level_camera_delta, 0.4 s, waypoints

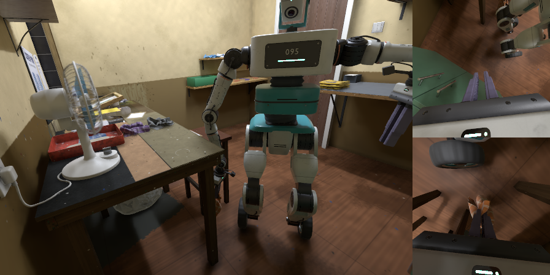R 17 848 1050, -15 99 3, -46 -4 -89, 5. L 547 271 557, -20 98 4, 29 2 96, 16. Base. Camera 1134, -2 38 93, 100 6 0

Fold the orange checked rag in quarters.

R500479500500500500499 L500480500500500500500 B500500500
